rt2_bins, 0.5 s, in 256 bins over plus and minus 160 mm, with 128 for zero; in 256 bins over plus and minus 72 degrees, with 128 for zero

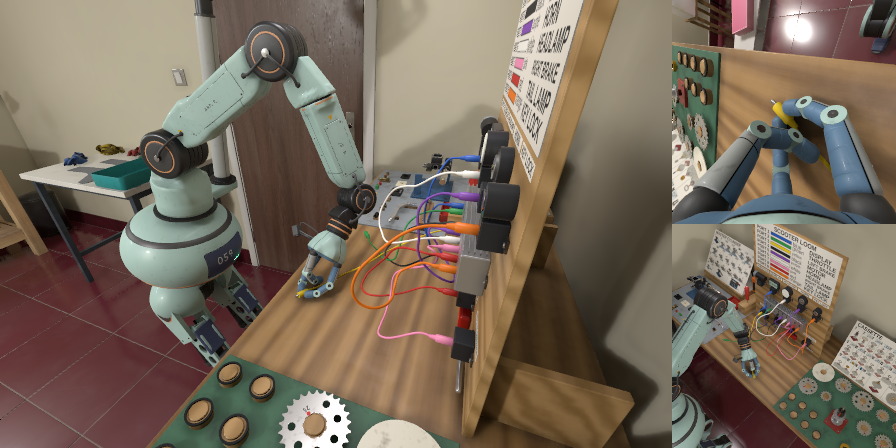R 368 -89 834, -28 -65 -70, 28 65 -71, 18, tips 0 28 102, 12 0 143, -11 0 142. Base. Camera 658 -554 1305, -35 80 -48, 92 38 -4

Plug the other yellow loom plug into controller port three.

0 142 143 164 126 132 135 249 128 128 128 128 128 128 128 128 128 128 128 128
